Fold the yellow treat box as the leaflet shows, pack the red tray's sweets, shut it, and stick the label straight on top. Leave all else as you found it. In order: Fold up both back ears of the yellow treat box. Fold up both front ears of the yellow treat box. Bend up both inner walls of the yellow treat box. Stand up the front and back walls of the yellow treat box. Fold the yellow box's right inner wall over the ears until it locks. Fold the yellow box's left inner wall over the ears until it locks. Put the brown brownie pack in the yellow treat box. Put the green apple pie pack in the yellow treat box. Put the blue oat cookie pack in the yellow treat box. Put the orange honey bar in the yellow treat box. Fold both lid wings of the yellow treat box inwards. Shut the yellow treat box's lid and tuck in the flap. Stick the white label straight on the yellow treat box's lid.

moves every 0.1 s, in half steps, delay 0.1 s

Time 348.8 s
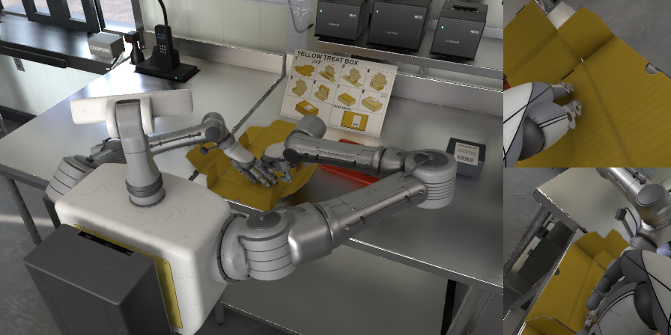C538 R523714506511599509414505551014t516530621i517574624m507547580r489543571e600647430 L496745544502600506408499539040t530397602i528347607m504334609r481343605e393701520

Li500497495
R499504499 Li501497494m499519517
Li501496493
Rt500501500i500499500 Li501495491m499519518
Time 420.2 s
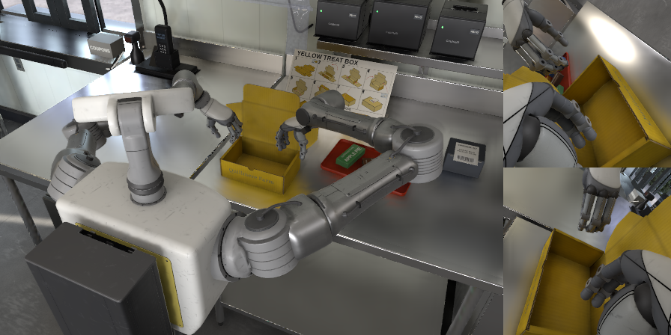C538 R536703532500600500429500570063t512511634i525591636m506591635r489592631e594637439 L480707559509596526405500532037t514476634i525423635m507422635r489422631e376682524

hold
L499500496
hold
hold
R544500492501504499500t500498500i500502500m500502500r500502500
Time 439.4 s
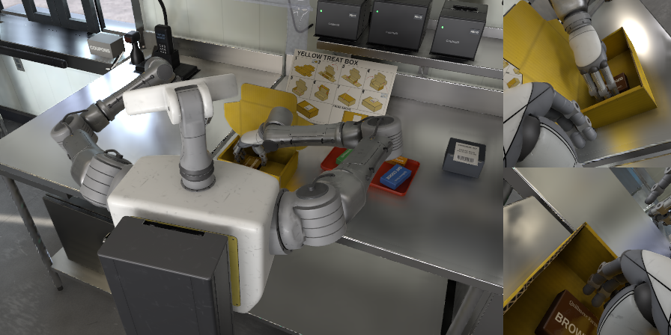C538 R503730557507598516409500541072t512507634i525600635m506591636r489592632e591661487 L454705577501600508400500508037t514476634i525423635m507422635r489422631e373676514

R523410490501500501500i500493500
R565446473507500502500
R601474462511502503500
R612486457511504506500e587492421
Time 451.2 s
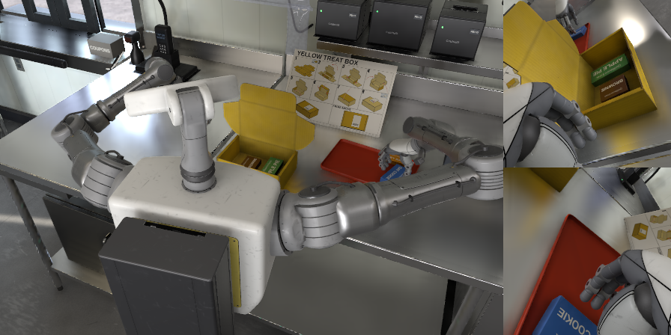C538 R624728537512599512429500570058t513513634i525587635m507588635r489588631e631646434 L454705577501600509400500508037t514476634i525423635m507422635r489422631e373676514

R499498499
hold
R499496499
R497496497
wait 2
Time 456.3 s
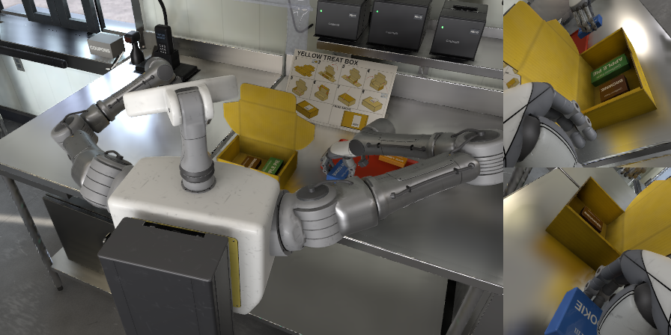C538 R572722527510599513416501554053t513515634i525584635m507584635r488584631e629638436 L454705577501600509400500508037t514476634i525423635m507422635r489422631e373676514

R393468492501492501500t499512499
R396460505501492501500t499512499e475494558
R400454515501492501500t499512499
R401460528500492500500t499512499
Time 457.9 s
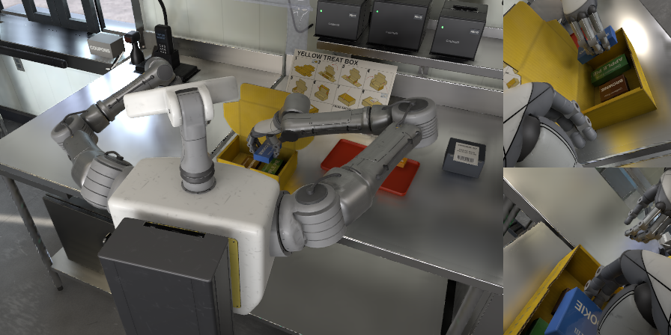C538 R514712542508599515410500543053t513515634i525584635m507584635r488584631e605641476 L454705577501600509400500508037t514476634i525423635m507422635r489422631e373677514

Rt498512499
Rt498512499
R503498497t498512499
Rt498512499
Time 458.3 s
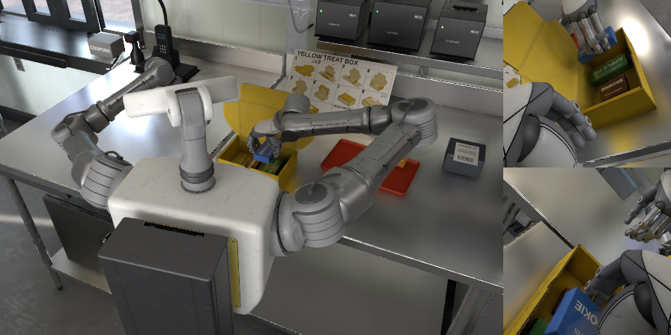C538 R515712542508599515410500543053t513515634i525584635m507584635r488584631e605642476 L454705577501600509400500508037t514476634i525423635m507422635r489422631e373677514

Rt498512498
R504510504t498512498
R509534516t498512498r501497500
R512560519500498500500t498512499
R509578510t498512499
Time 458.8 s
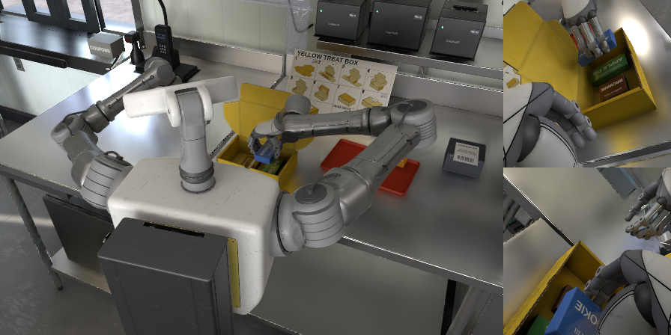C538 R515715544507599515410500543053t513515634i525584635m507584635r489584631e604644477 L454705577501600509400500508037t514476634i525423635m507422635r489422631e373677514

R503574500t498512499
R502556496t498512499
R500530497t498512499e494524505
R500512497t498512499e494504505
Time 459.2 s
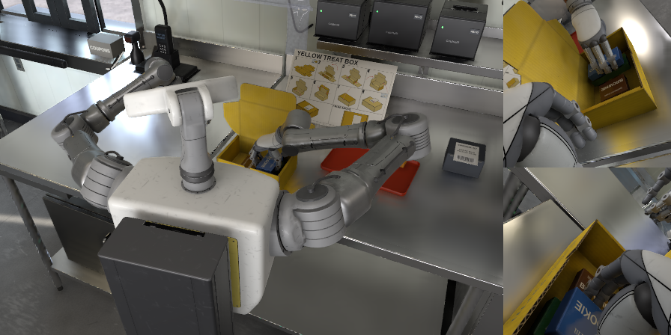C538 R516730546507599515409500542053t513515634i525584635m507584635r489584632e604654478 L454705577501600509400500508037t514476634i525423635m507422635r489422631e373677514

Rt498512499e496498504
Rt498513499
Rt498513499
Rt499506499i500497500m500499500r500499500
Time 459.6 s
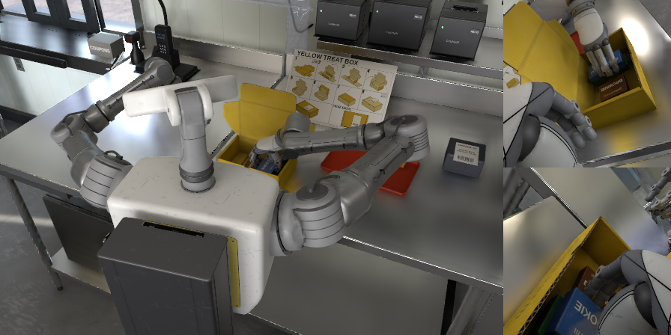C538 R516731546508598516409500542053t513515634i525584635m507584635r489584632e603654478 L454705577501600509400500508037t514476634i525423635m507422635r489422631e373676514

Rt500499500i500499500m500499500r500499500
Ri500501500m500501500r500501500
hold
Rt500500499i500501500m500502500r500502500
Rt500499500i500502500m500502500r500502500
Rt499496500i500506500m500505500r500505500
Rt499496500i500507500m500506500r500507500
Rt500498500i500505500
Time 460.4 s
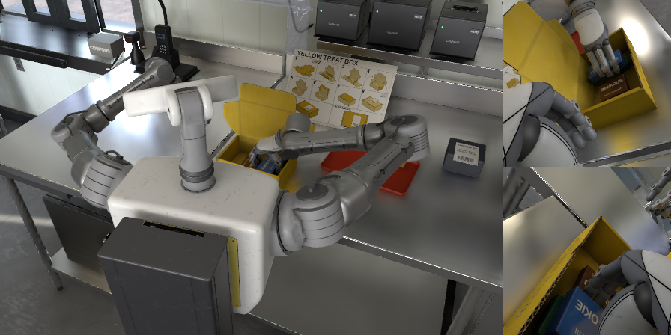C538 R516731546507599515409500542060t512511634i525587635m507587635r489587632e603655478 L454705577501600509400500508037t514476634i525423635m507422635r489422631e373676514

hold
R500496497t500501500
R500494497
R500478497
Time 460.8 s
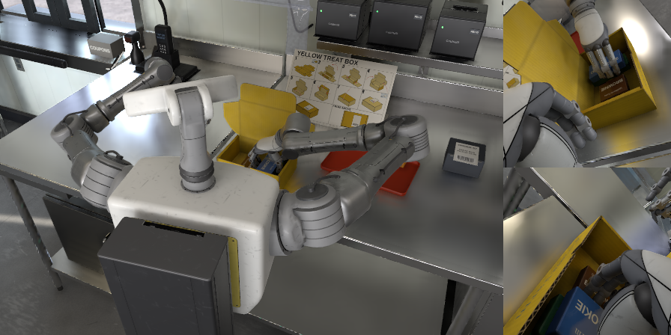C538 R516731546507599515409500542067t512509634i525592635m507592635r489592632e603654478 L454705577501600509400500508037t514476634i525423635m507422635r489422631e373676514

R500454497
R500434497
R500428497
R519430488497508500500
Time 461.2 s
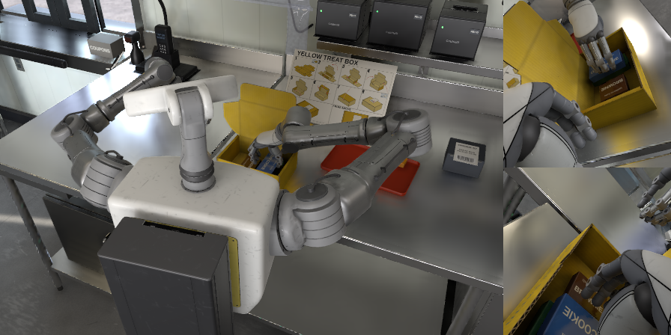C538 R516723546507598516409500542066t512509634i525592635m507592635r489593632e604649478 L454705577501600509400500508037t514476634i525423635m507422635r489422631e373676514

R552432474490522501500
R580438460484532501500e545446443
R593446453484538501500e547446433
R594456452486540499500
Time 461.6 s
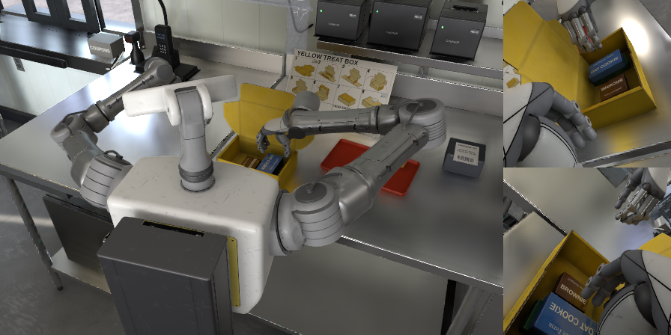C538 R525710541509599509415502553066t512509634i525592635m507592635r489593632e610639470 L454705577501600508400500508037t514476634i525423635m507422635r489422631e373677514

R596466454489540497500
R600480452490540495500
R606494453493540495500
R608504461493540495500
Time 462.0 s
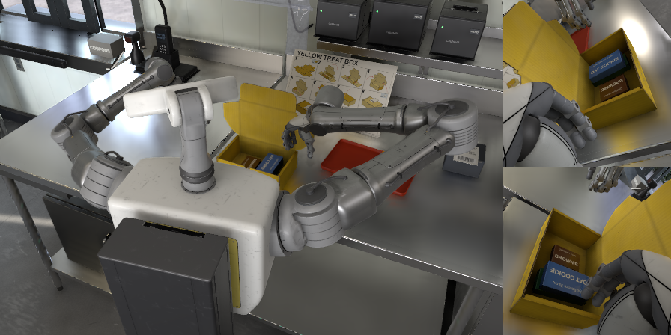C538 R544703532511599499433508574066t512509634i525592635m507592635r489593632e620632454 L454705577501600509400500508037t514476634i525423635m507422635r489422631e373677514

R609508477495540494500
R606510495497540494500e518498457
R604508513499542493500
R600506533500542492500
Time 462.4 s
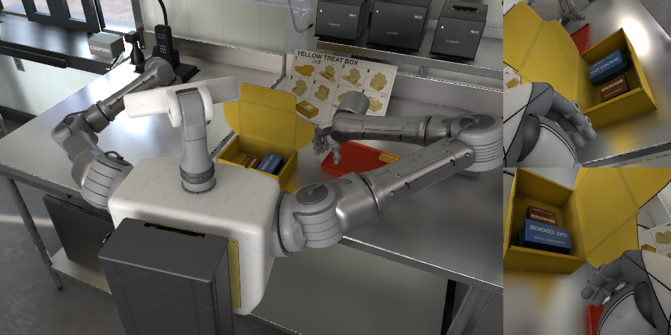C538 R566704527512599492457512590066t512509634i525592635m507592635r489593632e626631440 L454705577501600509400500508037t514476634i525423635m507422635r489422631e373677514

R600506547500540492500
R596512558503540492500
R595518563505540493500
R592528562506540492500e488524540
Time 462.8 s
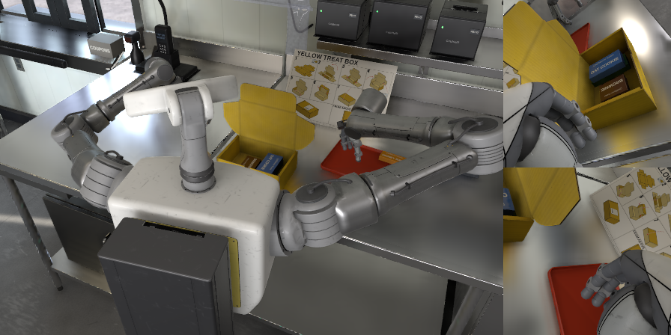C538 R587706535514598489485513598066t512509634i525592635m507592635r489593632e627633440 L454705577501600509400500508037t514476634i525423635m507422635r489422631e373676514

R590534564506540492500
R588538564506540492500
R586542565507540493500
R585544564510540493500
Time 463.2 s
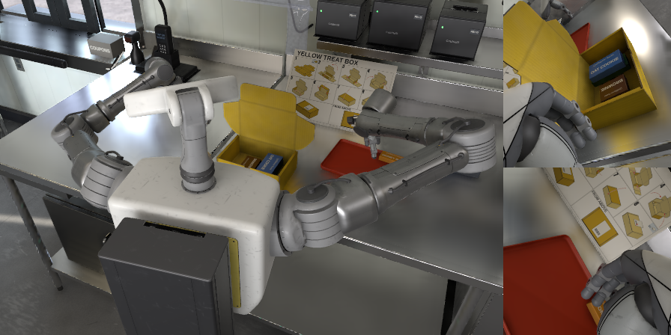C538 R606713548515598487514511598066t512509634i525592635m507592635r489593632e625638447 L454705577501600509400500508037t514476634i525423635m507422635r489422631e373677514

R583548562510540493500
R581548562510540493500e469550558
R578548562512538495500e462550565
R561538547510530496500
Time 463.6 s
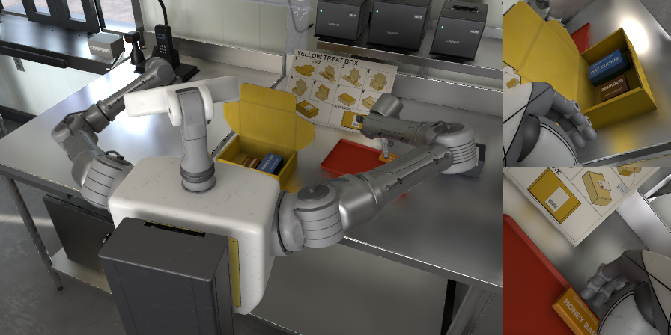C538 R623722561514598488542505591066t512509634i525592635m507592635r489593632e620647458 L454705577501600509400500508037t514476634i525423635m507422635r489422631e373677514

R530520524507516496500
hold
hold
hold
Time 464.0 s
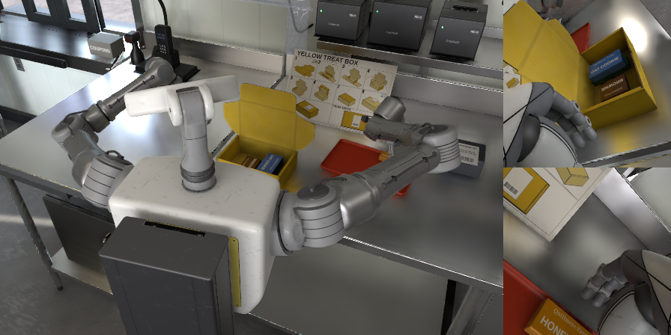C538 R632727568514599490554500584066t512509634i525592635m507592635r489593632e616652464 L454705577501600509400500508037t514476634i525423635m507422635r489422631e373677514

hold
hold
R497502500
R496500498
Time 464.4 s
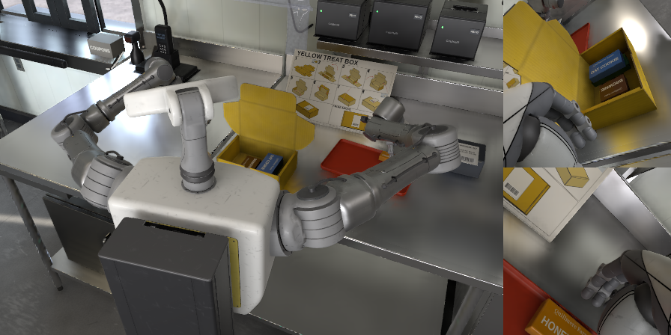C538 R631727568515598491554500584066t512509634i525592635m507592635r489593632e616652464 L454705577501600509400500508037t514476634i525423635m507422635r489422631e373677514

hold
hold
hold
R499512496t500502500i500497500m500499500r499498500
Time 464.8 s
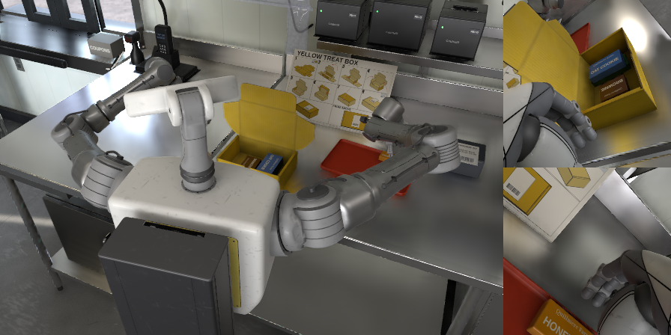C538 R631728568515598491554500584066t512509634i525592635m507592635r489593632e616653464 L454705577501600509400500508037t514476634i525423635m507422635r489422631e373677514

R497524494i500498500r499497500
R496532493t500507500i500496500m500498500r500497500
R496528493t500502500i500499500m500498500
R495518488t500503500i500497500m500499500
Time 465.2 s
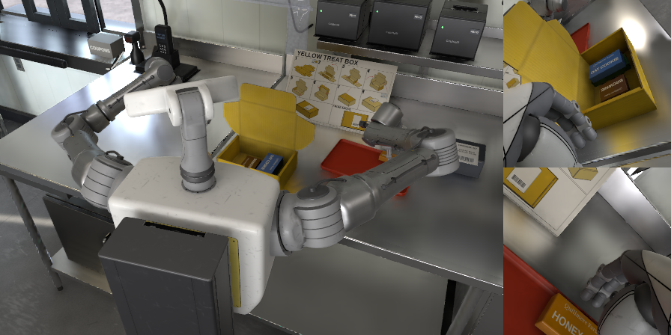C538 R630733567515598491554500584060t512513634i525589635m507591635r489590632e616655464 L454705577501600509400500508037t514476634i525423635m507422635r489422631e373677514

R491506484t500499500i500500501m500499500
R488496481
R488498481
R494498487i500499499
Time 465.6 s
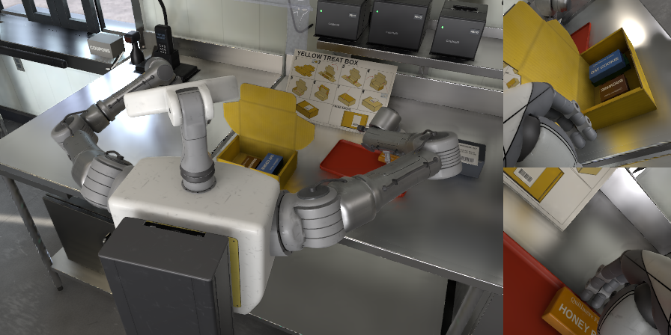C538 R629734565515598491554499584060t512513634i525590636m507590635r489590632e617656462 L454705577501600509400500508037t514476634i525423635m507422635r489422631e373677514

hold
hold
hold
hold
hold
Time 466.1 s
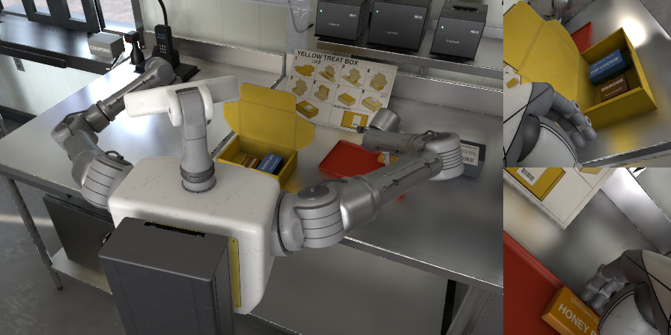C538 R628734564515598491554500584060t512513634i525589635m507590635r489590632e618656461 L454705577501600509400500508037t514476634i525423635m507422635r489422631e373677514

R499496496
R500496494
hold
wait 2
R500500497510500499500
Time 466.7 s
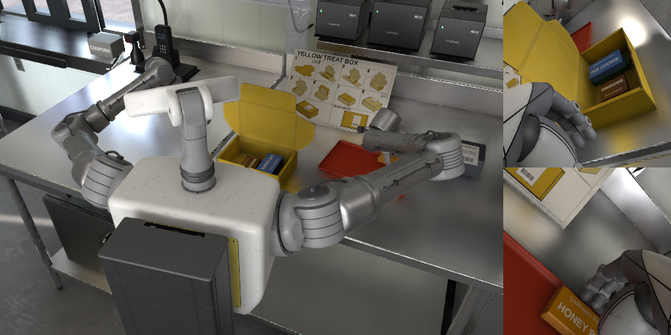C538 R628734563515598491554500584060t512513634i525589635m507590635r489590632e618656461 L454705577501600509400500508037t514476634i525423635m507422635r489422631e373677514

R499504496519500497500
R500508492523500495500
R498508491524498497500
hold
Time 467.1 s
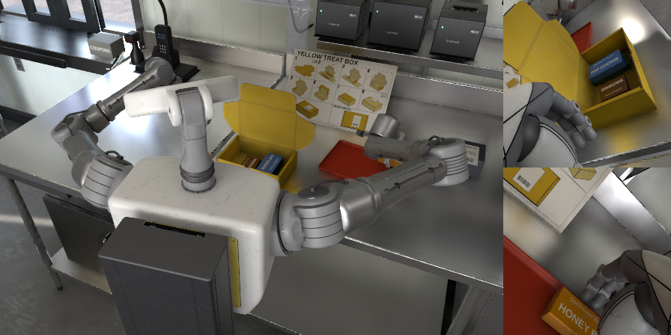C538 R628735563517599501554490584060t512513634i525589635m507590635r489590632e621658457 L454705577501600509400500508037t514476634i525423635m507422635r489422631e373677514

hold
R500502500501500499500t500499500
hold
hold
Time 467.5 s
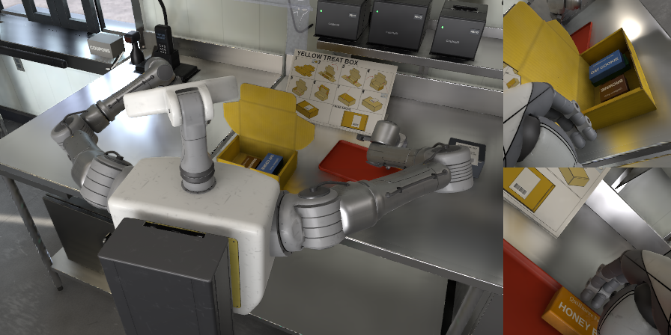C538 R628735563518598508553484583060t512513634i525589635m507590635r489590632e622660454 L454705577501600509400500508037t514476634i525423635m507422635r489422631e373677514

Rt500502500i500498500m500499500r500498500
Rt501505500i500495500m500495500r500495500
hold
Rt501505500i500495500m500495500r500495500
Rt501504500i500495500m500495500r500495500
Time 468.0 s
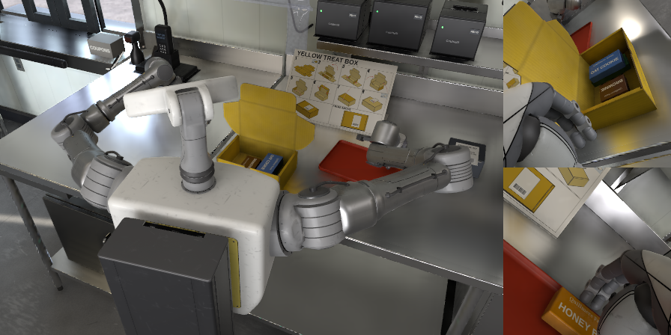C538 R628735563518598508553484583054t513515634i525585635m507586635r489586632e622660454 L454705577501600509400500508037t514476634i525423635m507422635r489422631e373677514

Rt501504500m500495500r500495500
Rt501504500i500496500m500495500r500495500
R499502496t501504500i500496500m500495500r500494500
Rt501504500m500495500r500494500
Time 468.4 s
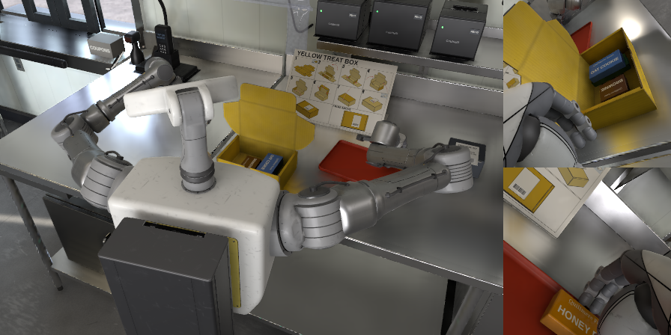C538 R629735563518598508553483583045t513519634i525581635m507580635r489580632e622660454 L454705577501600509400500508037t514476634i525423635m507422635r489422631e373677514

Ri500496500m500495500r500494500
R499502496499500501500t500499500i500495500m500501500r500494500
Rm500501500r500494500
Ri500496500r500494500
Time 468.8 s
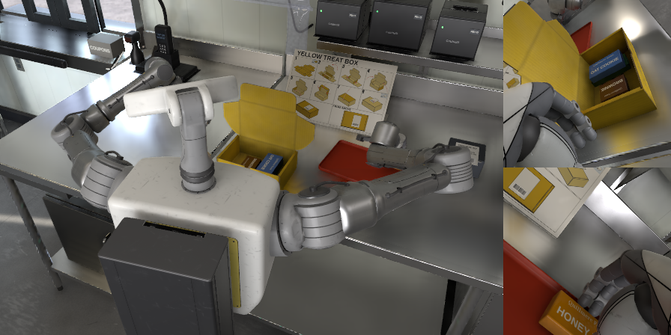C538 R628735563518598508553483583040t514521634i525578635m507577635r489573632e622660454 L454705577501600509400500508037t514476634i525423635m507422635r489422631e373677514

Rt500504500i500499500m500498500r500500499
Rt501509499i499498499m500497499
Rt501514498i499496499m500496499
Rt501512498i499495499
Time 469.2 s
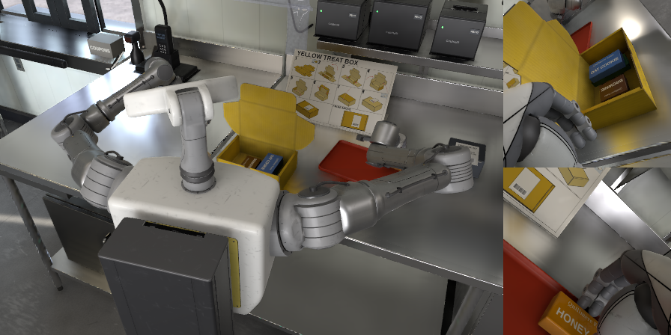C538 R628735563518598508553484583039t514521634i525576635m507576635r489572631e622660454 L454705577501600509400500508037t514476634i525423635m507422635r489422631e373677514

Rt500511498i500494499m500496499r500498500
R500500500t500511498i500493499r500497500
Rt500511498
Rt500511498i499494499
Rt500511498
Rt500512498
Rt500512498
Rt500512498r500499500
Rt500512498
R497492494t500512498e498494504
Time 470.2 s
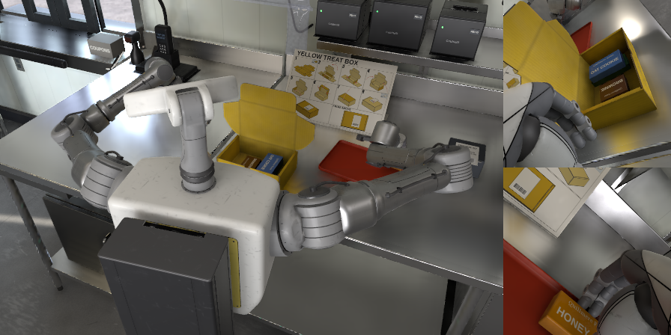C538 R628735563518598508553484583037t514522634i525575635m507575635r489572631e622660454 L454705577501600509400500508037t514476634i525423635m507422635r489422631e373677514

R496482493t500512498e500486500
R495464488t500511498e503474494
R492452485t500511498
R492464488t500511498
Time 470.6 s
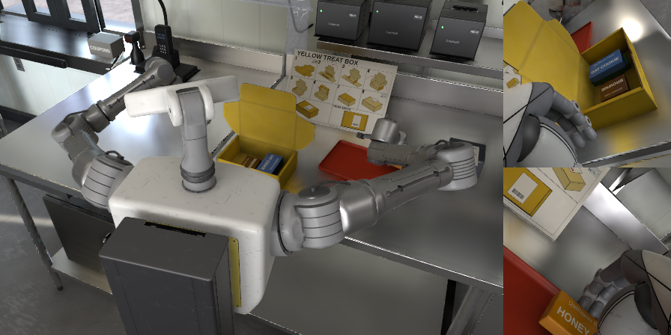C538 R628731562517598508553484583037t514522634i525575635m507576635r489571631e623657453 L454705577501600509400500508037t514476634i525423635m507422635r489422631e373677514

Rt499511498
R499496499t499511498
Rt499511498
R493494495500498500500t499511498
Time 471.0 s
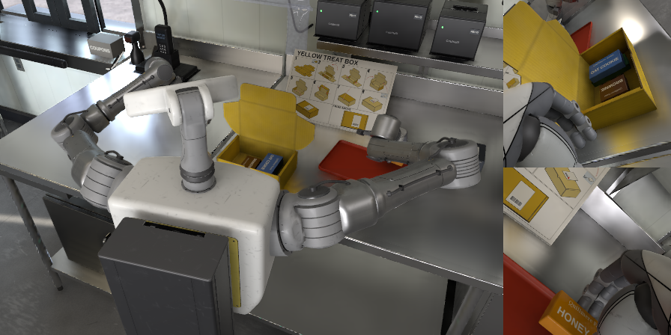C538 R627728561517598508553484583037t514522634i525575635m507576635r489571631e624655452 L454705577501600509400500508037t514476634i525423635m507422635r489422631e373676514

R466478480494486500500t499511498
R435460462486474499500t499511498
R416450449482466501500t499511498
R409450448483464502500t499511498
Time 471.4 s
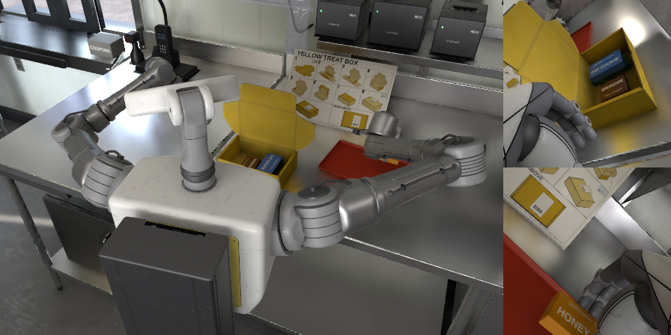C538 R619723556517598504543489590037t514522634i525575635m507576635r489571631e625651449 L454705577501600509400500508037t514476634i525423635m507422635r489422631e373676514

R408452449484464503500t499511498
R409456448483464505500t499511498e501452486
R408458446484464506500t499511498e499454487
R405462446485464508500t499511498e498462491
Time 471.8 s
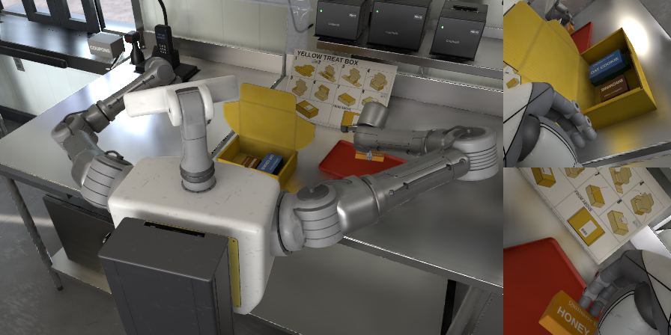C538 R600714546515599498519500598037t514522634i525575635m507576635r489571631e627641444 L454705577501600508400500508037t514476634i525423635m507422635r489422631e373677514

R404468444488464508500t498511498e499470490
R401474444490462509500t498511498
R401482447492462510500t498511498
R400486453492462510500t498511498
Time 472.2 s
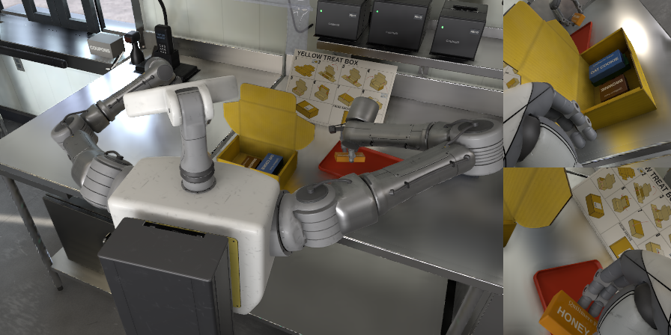C538 R580709535511599494493507600037t514522634i525575635m507576635r489571631e627635441 L454705577501600509400500508037t514476634i525423635m507422635r489422631e373677514

R400488464494462511500t498511498
R396484478497462511500t498511498e483490535
R394480494499462511500t498511498e478488544
R393476508501462510500t498511498i500494499
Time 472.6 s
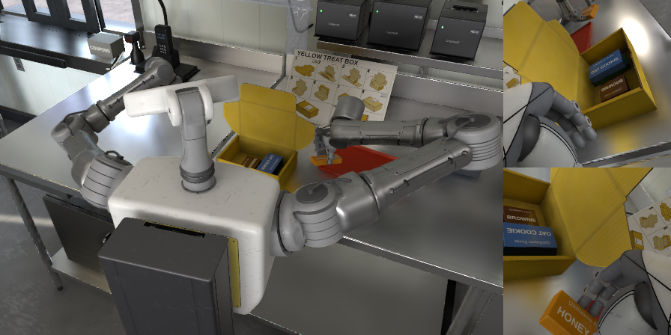C538 R560706529506600493467508594037t514522634i525575635m507576635r489571631e625633444 L454705577501600509400500508037t514476634i525423635m507422635r489422631e373676514

R397476523502462511500t498511498
R396478535505462512500t498511498
R398488539508462509500t498511498
R397500542511464509500t498511498e451514577
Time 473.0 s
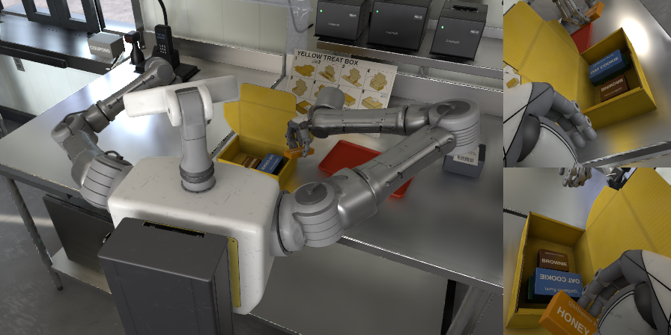C538 R538702535501600497442503581037t514522634i525575635m507576635r489571631e619632456 L454705577501600509400500508037t514476634i525423635m507422635r489422631e373677514

R399510543511464509500t498511498
R402516543514464509500t498511498
R404522544517466506500t498511498
R404528544520466507500t497511498
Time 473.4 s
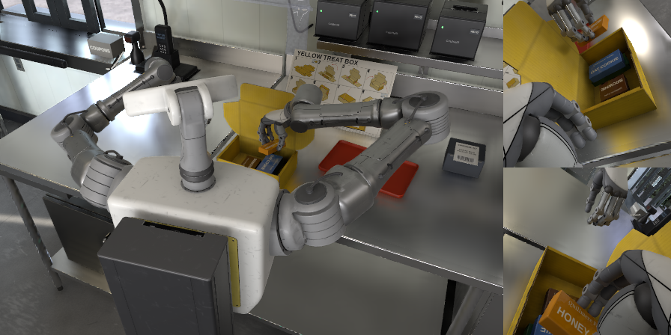C538 R517704544495600504423494564037t514522634i525575635m507576635r489571631e608635471 L454705577501600509400500508037t514476634i525423635m507422635r489422631e373676514

R404532544521466505500t497511498e435540565
R413532541520470504500t497511498e436538558
R445520526514482503500t497511498e459524535
R480508508507492502500t497511498
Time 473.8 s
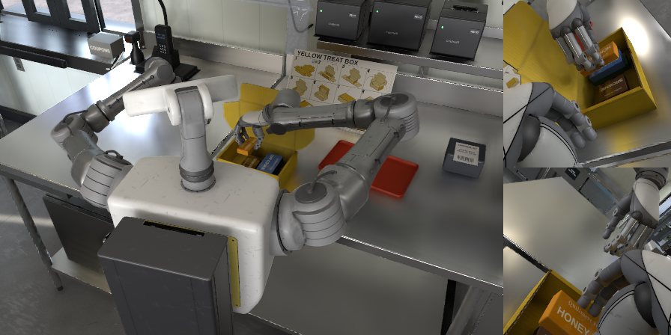C538 R499711554491599515411485544037t514522634i525575635m507576635r489571631e596642484 L454705577501600509400500508037t514476634i525423635m507422635r489422631e373676514

Rt497511498
Rt497512498
Rt497512498
Rt497511498
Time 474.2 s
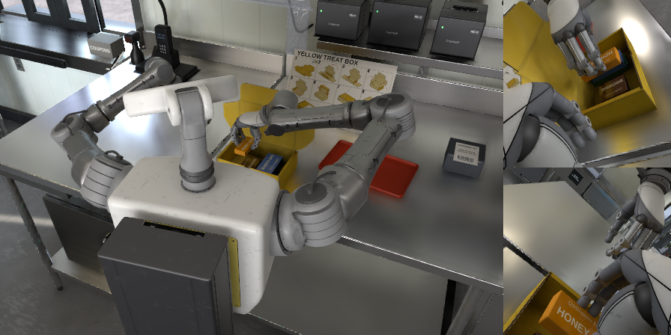C538 R498711554490598516411484542037t514522634i525575635m507576635r489571631e594643485 L454705577501600509400500508037t514476634i525423635m507422635r489422631e373676514

R501500499t497511498
Rt497511498
Rt497511498
Rt497511498
Rt497511498r500501500
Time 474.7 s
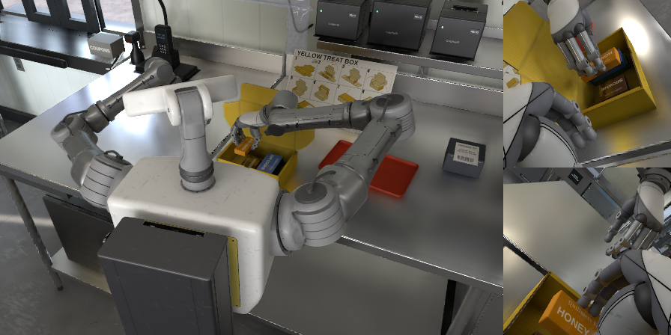C538 R498711554490598516411484542037t514522634i525575635m507576635r489571631e594643485 L454705577501600509400500508037t514476634i525423635m507422635r489422631e373676514

Rt497511498
R504512504t497511498
R512534516t497511498
R513560518t497511498
R509580510t497511498
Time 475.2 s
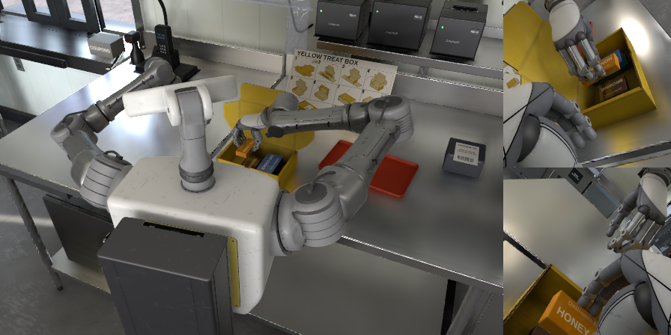C538 R499716557490598516411484542037t514522634i525575635m507576635r489572631e593645486 L454705577501600509400500508037t514476634i525423635m507422635r489422631e373676514

R503578500t496511498
R502558496t496511498
R502530496t496511498
Rt496511498
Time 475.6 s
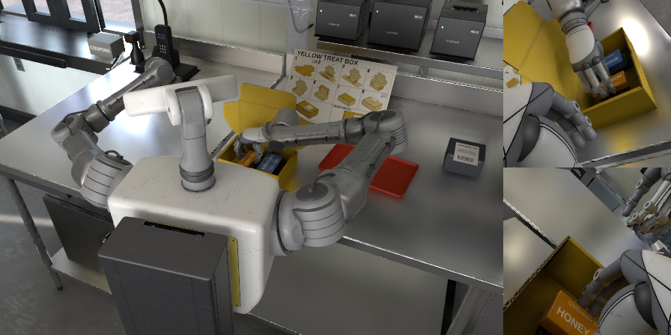C538 R500730558490598516411484542037t514522634i525575635m507576635r489572631e592656487 L454705577501600509400500508037t514476634i525423635m507422635r489422631e373676514

R499504496t496511498r500500501
R500504497t496511498
Rt496511498
Rt498506499i500497499m500498499 L504496499496494498500t499504500i500496500m500496500r500496500
